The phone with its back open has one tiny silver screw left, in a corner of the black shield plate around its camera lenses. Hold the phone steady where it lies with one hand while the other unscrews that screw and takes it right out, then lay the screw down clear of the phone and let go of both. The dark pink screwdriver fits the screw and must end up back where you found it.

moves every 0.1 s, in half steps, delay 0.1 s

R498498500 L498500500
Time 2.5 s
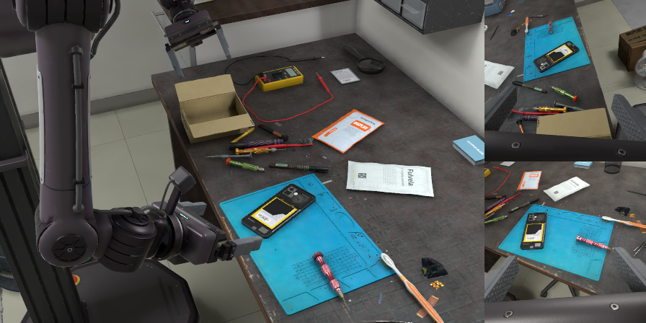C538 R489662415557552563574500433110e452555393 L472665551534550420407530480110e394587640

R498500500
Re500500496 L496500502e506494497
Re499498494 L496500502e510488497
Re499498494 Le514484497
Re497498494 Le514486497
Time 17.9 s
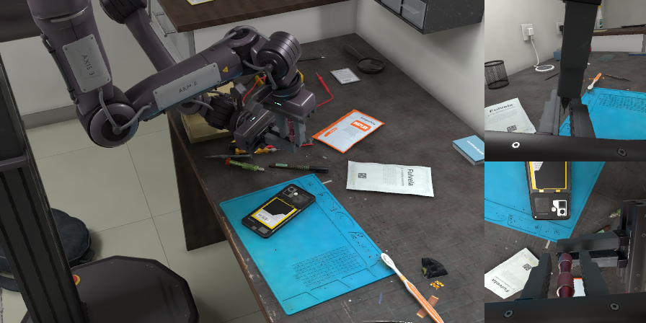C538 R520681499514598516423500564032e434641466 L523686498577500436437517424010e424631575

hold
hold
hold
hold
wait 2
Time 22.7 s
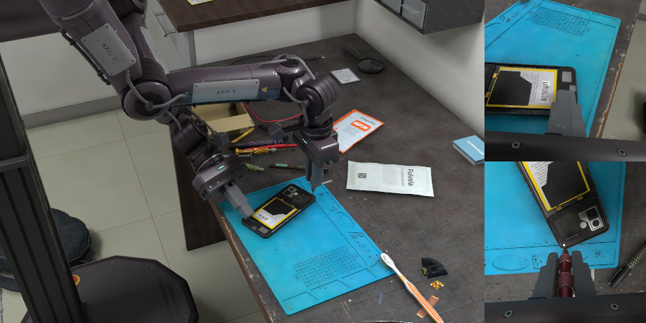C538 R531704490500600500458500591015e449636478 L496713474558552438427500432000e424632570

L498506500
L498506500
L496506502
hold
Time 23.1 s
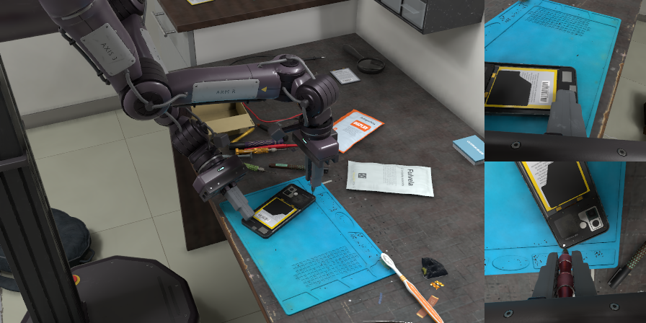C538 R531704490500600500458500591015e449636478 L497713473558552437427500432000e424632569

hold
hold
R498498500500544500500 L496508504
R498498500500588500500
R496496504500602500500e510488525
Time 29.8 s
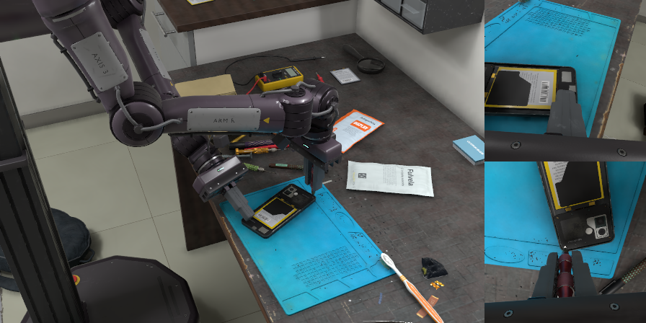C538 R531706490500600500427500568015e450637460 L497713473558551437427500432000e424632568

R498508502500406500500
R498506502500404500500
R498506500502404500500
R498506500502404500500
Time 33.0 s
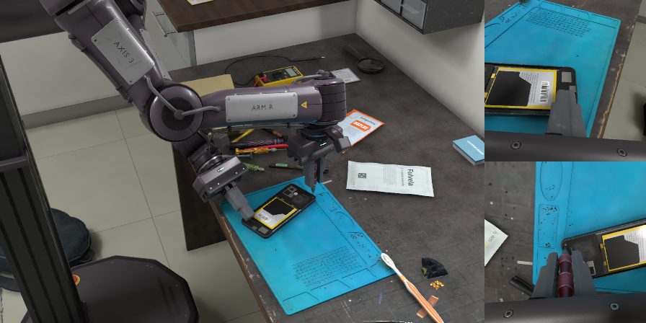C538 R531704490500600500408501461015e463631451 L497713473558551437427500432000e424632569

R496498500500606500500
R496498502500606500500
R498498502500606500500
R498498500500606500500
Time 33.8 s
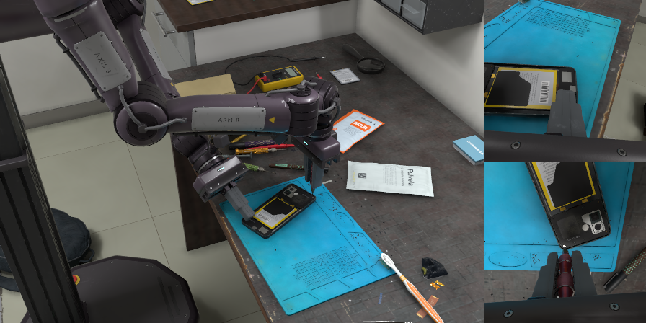C538 R530705490500600500468500595015e448638462 L497713473558551437427500432000e424632568

R498498502500606498500
R498498502498606500500
R500498500500606500500
R500498500500606500500
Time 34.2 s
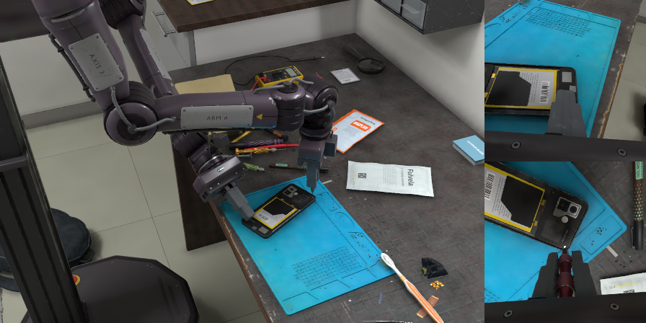C538 R530704490500600500547500588015e444639465 L497713473558551437427500432000e424632568

R498498502500606500500
R500498500500606500500
R500500500498606500500
R500498502498606500500
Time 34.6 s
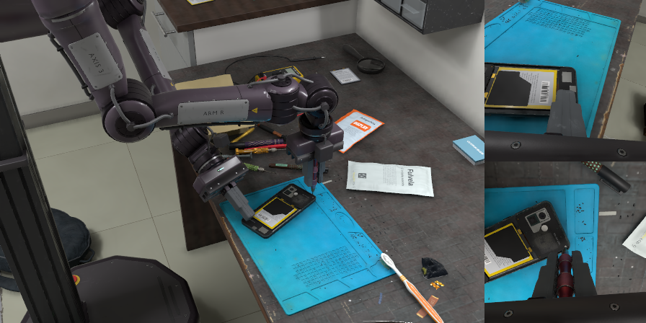C538 R531704490500600501597500525015e444639467 L497713473558551437427500432000e424632568

R498498500500606498500
R498498500500606498500
R498498498500606500500
R498498500500606500500e516492517
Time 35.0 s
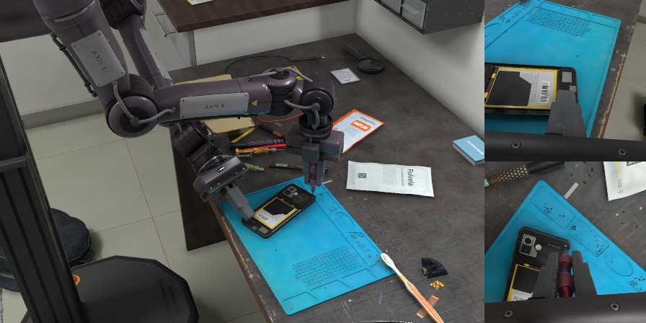C538 R531704490501600500585500447015e445639471 L497713473558551437427500432000e424632568

R498500500500606500500
R500500498500606500500
R500500500500600502500
R498500500498562500500
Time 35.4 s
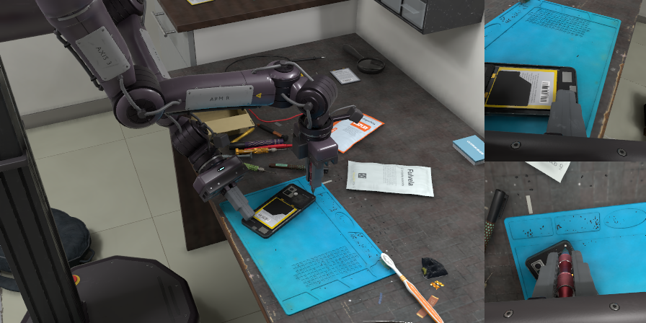C538 R531705490501600501519501402015e448636477 L497713473558551437427500432000e424632568

R498500500498520500500
R498500498
hold
hold
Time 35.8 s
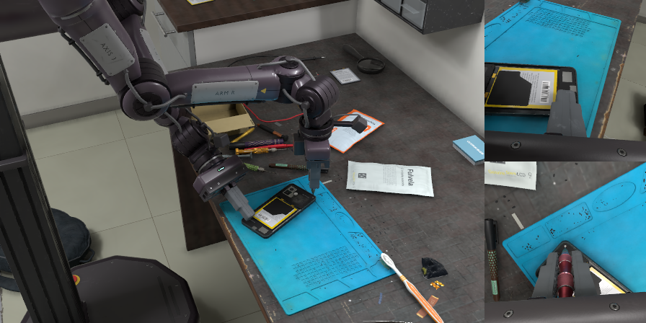C538 R531705490500600500501500400015e449636478 L497713473558551437427500432000e424632568

R498500500e500502496
R498502500
R498504500
hold
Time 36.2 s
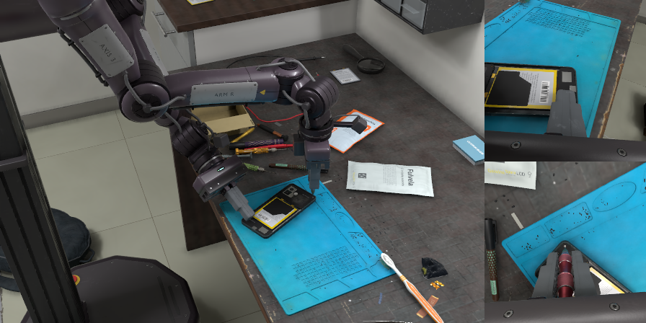C538 R531706490500600500502500400015e448636478 L497713473558551437427500432000e424632568

R498502500
R498504500
hold
hold
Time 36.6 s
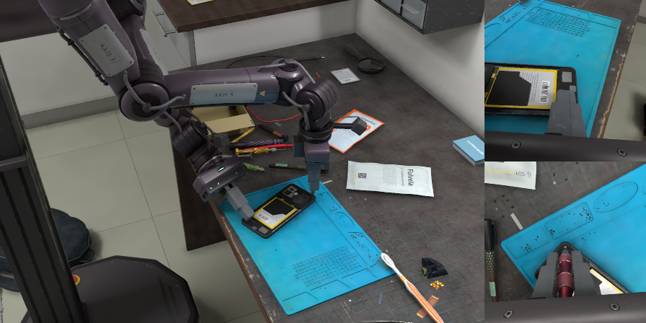C538 R531706490500600500502500400015e448636478 L497713473558551437427500432000e424632568

R498502500500494500500
R498506500500460500500
R498508500500424500500
R498510500500408500500
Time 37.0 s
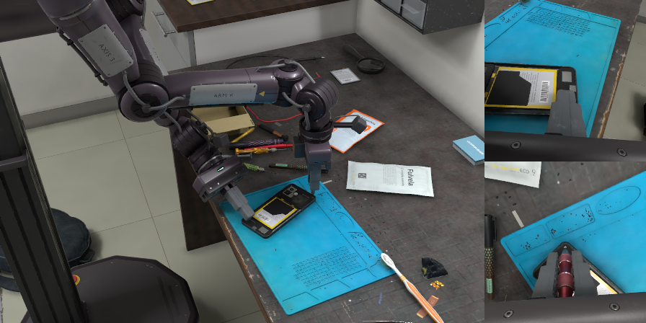C538 R531706490500600500522500402015e448637476 L496713473558551437427500432000e424632568

R498510500500406500500
R498508500500406500500
R498508500500404500500
R498508502500404500500
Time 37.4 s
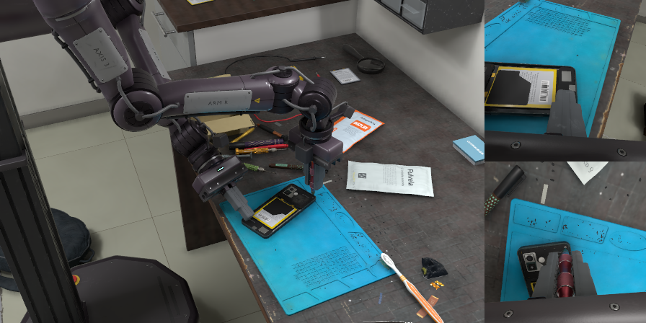C538 R531706490500600500580500440015e445638471 L496713473558551437427500432000e424632568

R498508502500406500500
R498508500502406500500
R496508500502404500500
R496508502500404498500 L496510504
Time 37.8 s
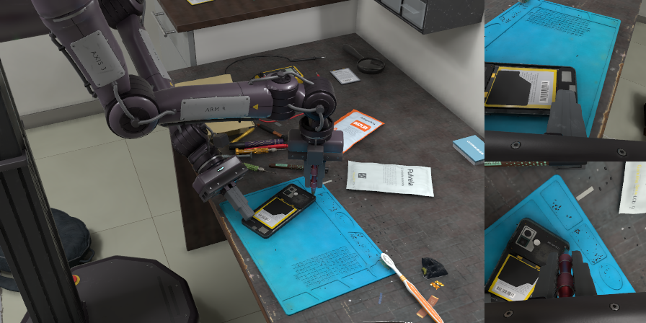C538 R531706490500600500600500507015e444639468 L497713473558551437427500432000e424632568

R496506502500404498500
R496506500502404500500
R496506502500406502500
R496506502500406500500
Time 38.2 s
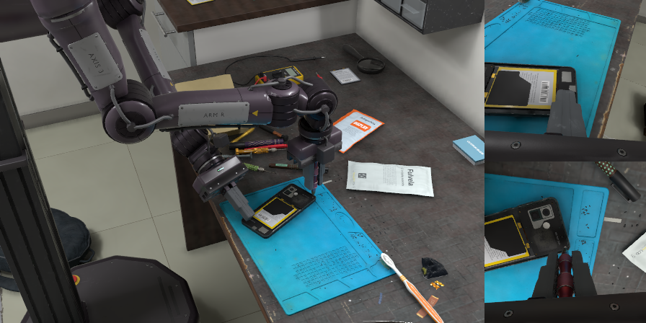C538 R531706490500600500571500571015e445639465 L497713473558551437427500432000e424632568

R496506502500404500500
R496506502500404500500
R496506500500404500500
R496506500500406500500
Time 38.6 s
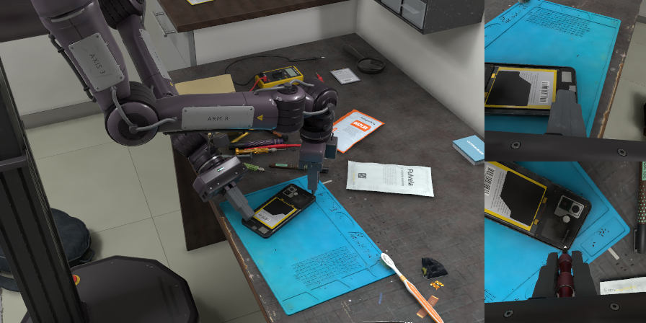C538 R531706490501600500507500600015e447639462 L497713473558551437427500432000e424632568

R496506500500406500500
R498504500500404502500
R498504500500404502500
R496506500500406500500
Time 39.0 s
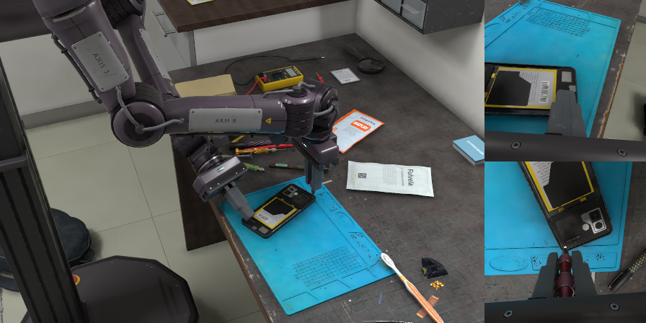C538 R531706490500600500440500580015e452637460 L497713473558551437427500432000e424632568

R496504500500406498500
R498504500500404500500
R498506500500404500500
R498506500500406500500
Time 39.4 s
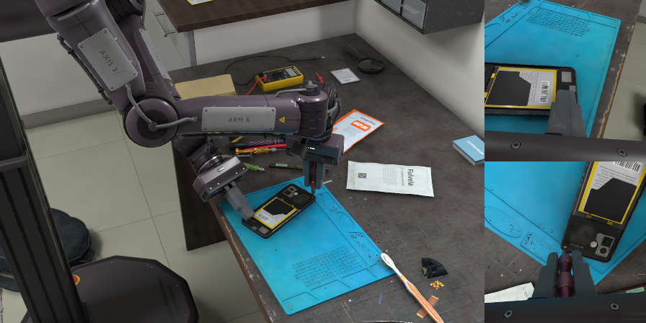C538 R531706490500600500402500521015e458634455 L497713473558551437427500432000e424632568

R496504500500406498500
R498504500500404498500
R498506502498404500500
R498506502498406500500
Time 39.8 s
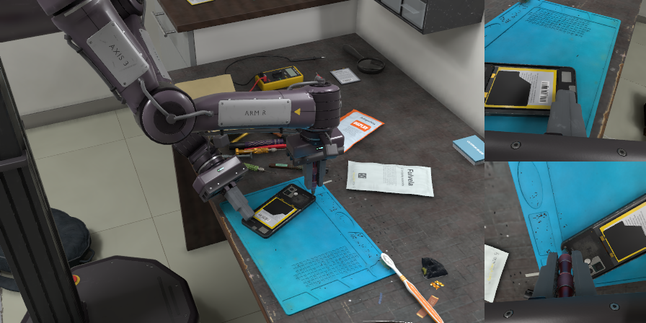C538 R531706490500600500413500452015e466629449 L497713473558551437427500432000e424632568

R498506502500406498500
R498506500502406498500
R498506502500404500500
R498506502500404500500
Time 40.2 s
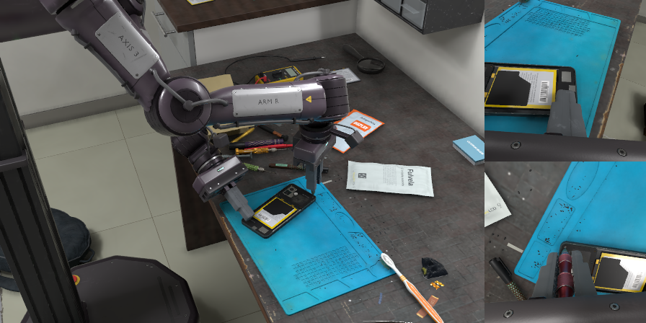C538 R531706490500600500465500406015e471624445 L496713473558551437427500432000e424632568

R498506502500406500500
R498508502502406498500
R498508502502404498500
R498508504500410498500
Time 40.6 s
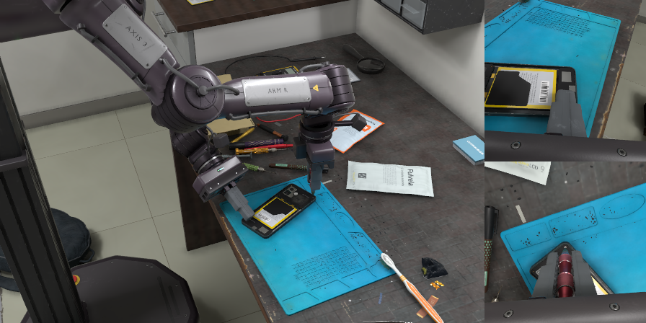C538 R531706490500600500535500406015e476619443 L497713473558551437427500432000e424632568

R498508502500442500500
R498508502502476500500
hold
hold
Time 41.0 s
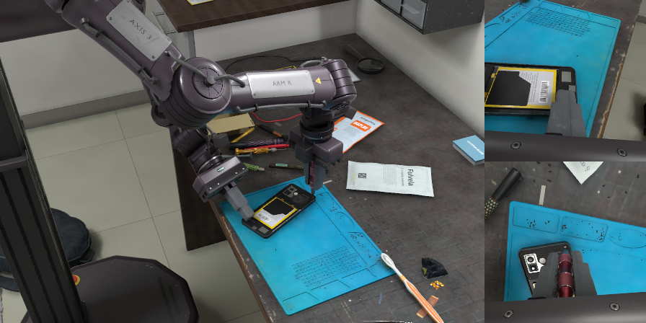C538 R531706490500600500566500425015e477618442 L497713473558551437427500432000e424632568

R498496502
R498488502500508500500
R498488502500546500500
R496492500500586500500
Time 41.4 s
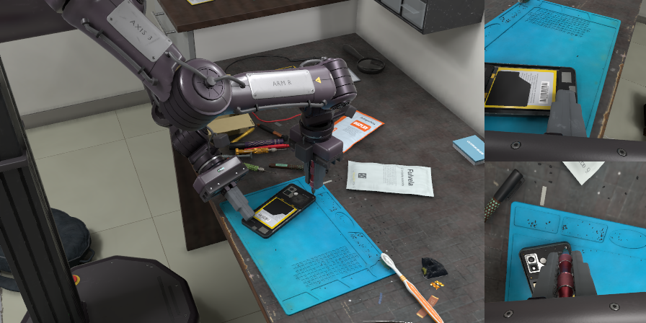C538 R531705490500600500560500420015e477618442 L497713473558551437427500432000e424632568

R496496500500604500500e479522512
R498498500500606500500 L494508505
R496500498500606500500
R498500498500606500500
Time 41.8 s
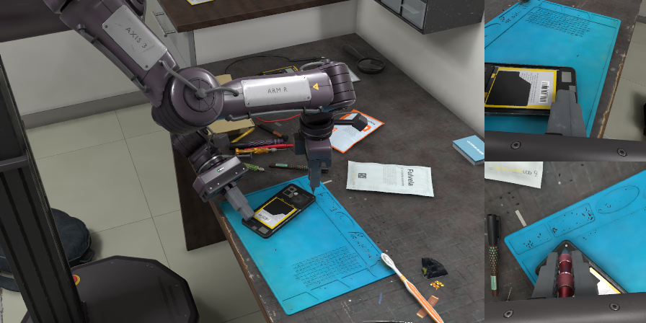C538 R531705490500600500486500401015e472623444 L497713473558551437427500432000e424632568

R498498500500608500500
R496498500500608500500e478524524
R496498500500606500500
R496498500500606500500
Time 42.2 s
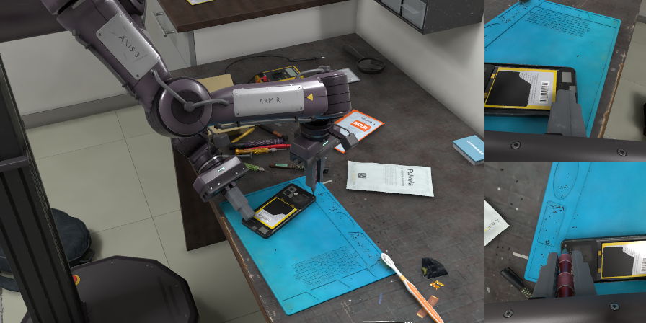C538 R531705489500600500418500443015e467628448 L497713473558551437427500432000e424632569

R498498500500606500500
R498500500500608502500
R498500502500608502500e469522535
R498498504498606500500
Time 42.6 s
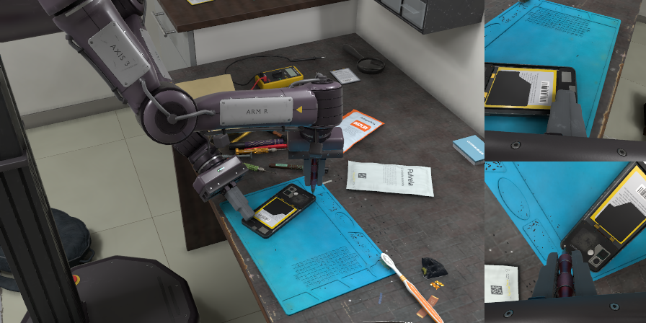C538 R531705489500600501402500522015e460633454 L497713473558551437427500432000e424632569

R496498502498606500500
R496498500500606500500
R498498500500606498500
R498498500500606498500
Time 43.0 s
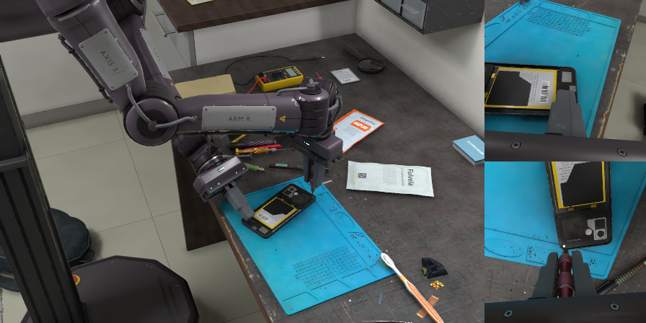C538 R530705490500600500449500586015e452637460 L497713473558551437427500432000e424632568

R498498502500606500500
R498498502500606500500
R500498502500606500500
R500498500500606500500
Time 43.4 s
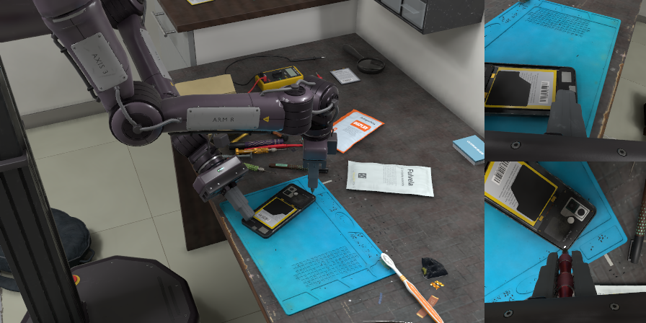C538 R530705490500600500529500596015e446639463 L497713473558551437427500432000e424632568

R498498502500606498500
R498498502498606498500
R498498500500606500500
R500498500500606500500
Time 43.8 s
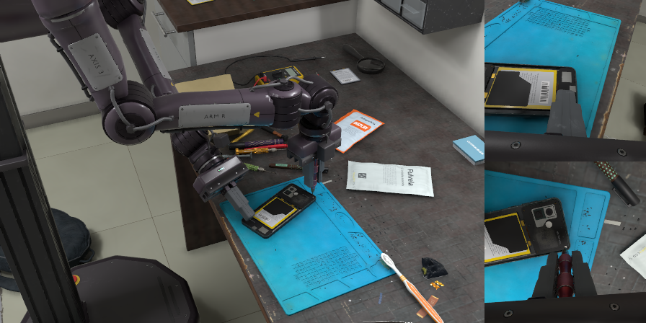C538 R530705490500600500590500544015e443640466 L497713473558551437427500432000e424632568

R500500500500606500500
R500498500500606500500
R500498500500606500500
R500498500498606500500e509496511
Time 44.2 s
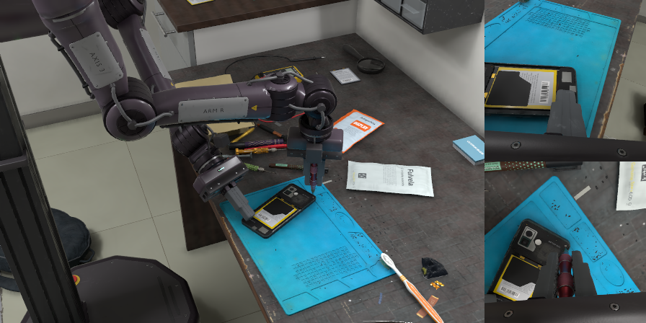C538 R531705490500600501594500465015e444639469 L497713473558551437427500432000e424632568

R498498500498606500500
R498498498500606500500
R498500500500606500500
R498500500500598500500
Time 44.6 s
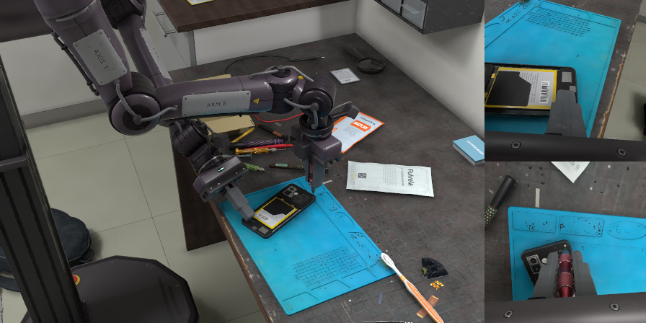C538 R531705490500600501538501408015e446638473 L497713473558551437427500432000e424632568

R498500500498560500500
R498500500498520500500
hold
R498500498
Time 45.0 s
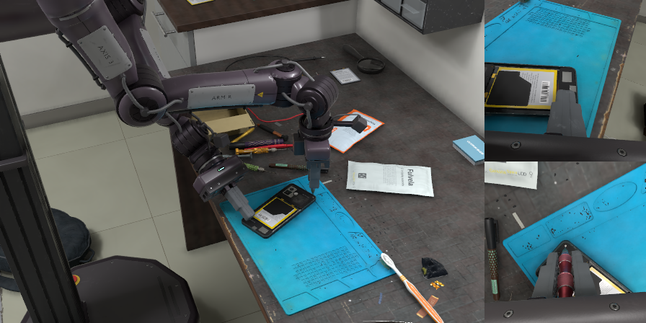C538 R531705490500600500501500400015e447637475 L497713473558551437427500432000e424632568

hold
hold
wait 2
R498500502
R498502502
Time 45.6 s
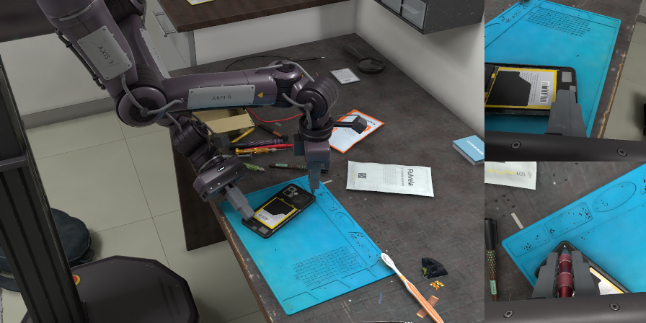C538 R531705490500600500502500400015e447637475 L497713473558551437427500432000e424632568

R498504502
R498504502
hold
hold
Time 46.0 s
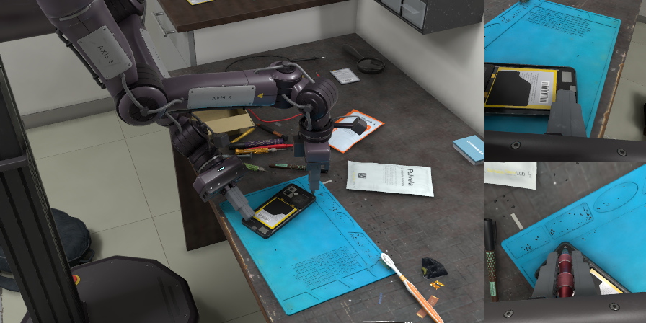C538 R531706490500600500502500400015e447637476 L497713473558551437427500432000e424632568

R498502502500480500500
R498506502500442500500
R498508500502414500500
R498508500502406500500
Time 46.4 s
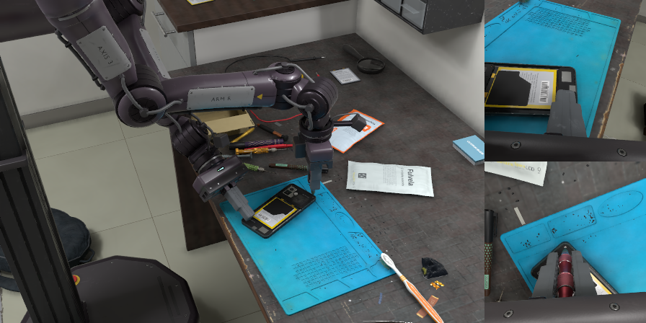C538 R531706490500600499530499405015e446638473 L497713473558551437427500432000e424632568

R498508502500406500500
R498508502500404500500
R496508502500404500500
R498508502502406500500
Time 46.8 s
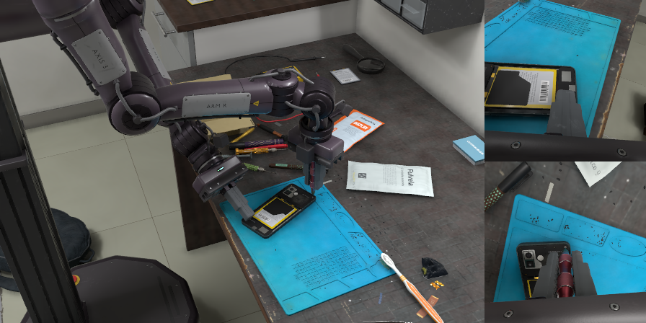C538 R531706490500600499585500448015e445639469 L497713473558551437427500432000e424632568

R496508502502406500500
R496508502502404500500
R496506504500404500500
R496506504500404500500
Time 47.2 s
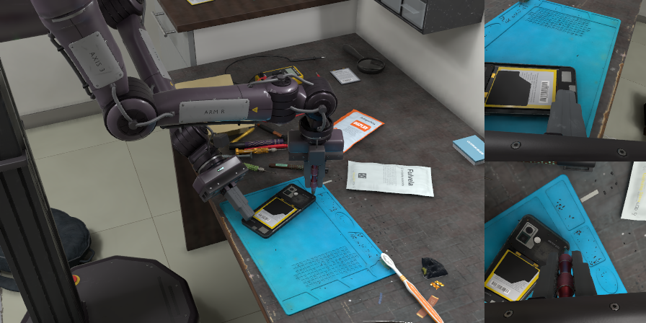C538 R531706490500600500599500516015e444639466 L497713473558551437427500432000e424632568

R496506502502404500500
R496506502502406500500
R496506502502406500500
R496506504500404500500
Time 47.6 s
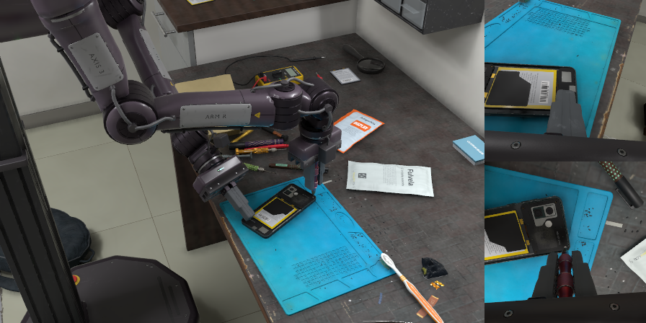C538 R531706490500600500564500577015e445639464 L497713473558551437427500432000e424632568

R496506502500404500500
R496506502500404500500
R496504502502406500500
R494504503500406500500
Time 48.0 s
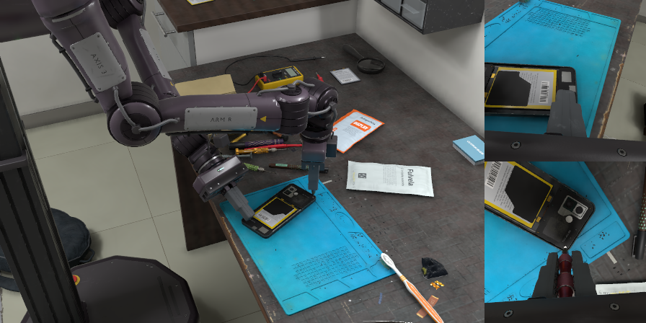C538 R531706490501600499498501600015e448638461 L497713473558551437427500432000e424632568

R496504502500404500500
R496504502500404502500
R496504502500406502500
R496504502500406500500
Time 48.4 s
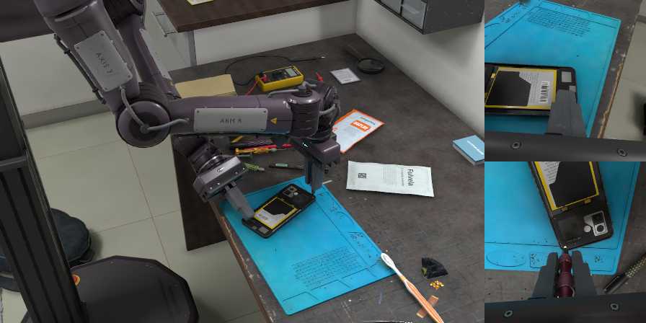C538 R531706490500600500433501574015e454636458 L497713473558551437427500432000e424632568

R496506502500404500500
R496504502500404500500
R496504502500404500500
R496504502500406500500
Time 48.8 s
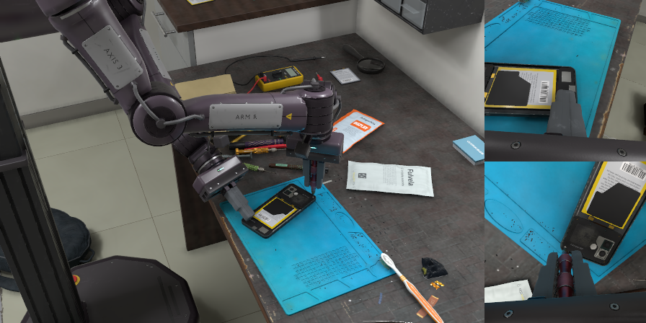C538 R531706490501600499401501512015e461632453 L497713473558551437427500432000e424632568

R496506502502406500500
R498506502502404500500
R498504502500404500500
R498506502500406500500
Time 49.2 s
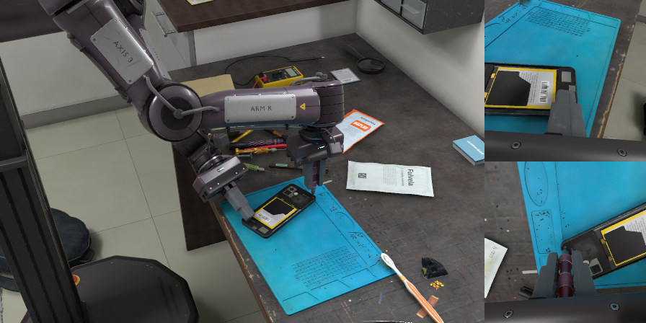C538 R531706490500600500417500444015e468627447 L497713473558551437427500432000e424632568

R498506504500406500500
R498506504500406500500
R498506502502406500500
R498506504502404500500
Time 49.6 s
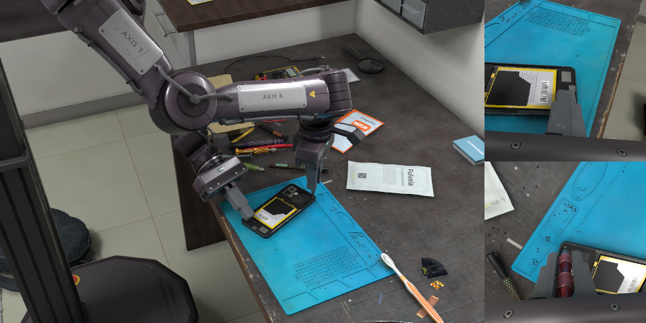C538 R531706490500600499474499404015e473622445 L497713473558551437427500432000e424632568

R496506504502404498500
R496506504502406498500
R498506504502406500500
R498506504502422500500
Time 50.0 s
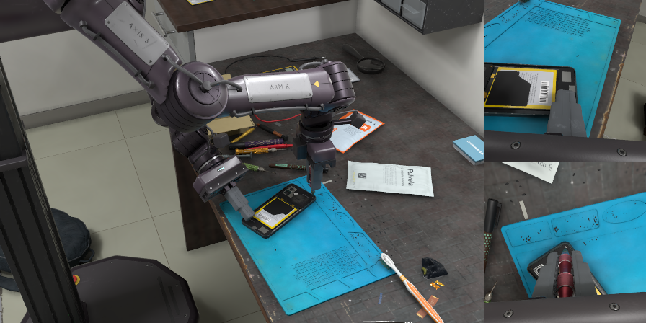C538 R531706490500600499543499410015e477618442 L497713473558551437427500432000e424632568

R496506504502460498500
hold
hold
R498496504
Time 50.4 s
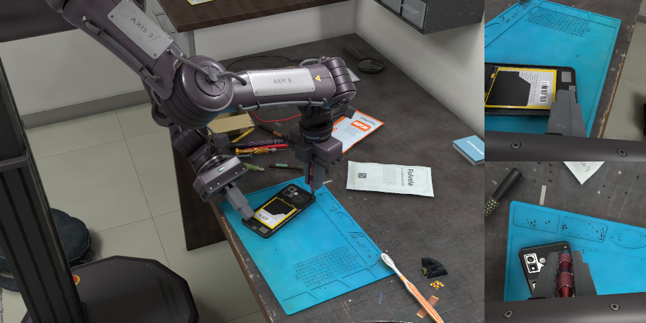C538 R531706490500600499565499424015e478617442 L497713473558551437427500432000e424632568

R498488504502506500500
R498488502500546500500
R496492500500586500500
R496496500500602500500
